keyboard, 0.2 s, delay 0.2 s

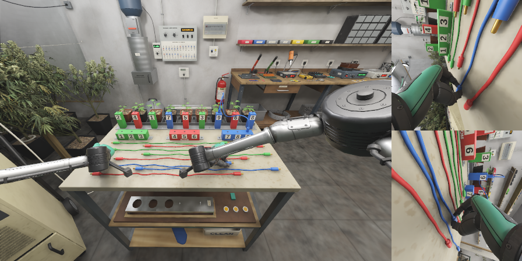R 132 436 376, 71 70 5, -6 -1 100, 0, tips 15 36 124, 18 59 126, 6 44 72, -10 40 64, -21 39 58. L -414 438 373, -71 71 1, -1 1 -100, 0, tips 14 -36 123, 16 -59 124, 7 -44 64, -10 -42 57, -21 -41 52. Base. Head 0 28. Camera 451, 0 58 81, 100 0 0

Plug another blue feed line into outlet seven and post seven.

R> a1 r12 thumb -2 -11 6 index -3 11 7 middle 0 0 -1 ring 0 0 -1 little 0 1 -2 L> d1 r12 x1 middle 0 -1 -1 ring -1 -1 -1 little 0 -1 -1
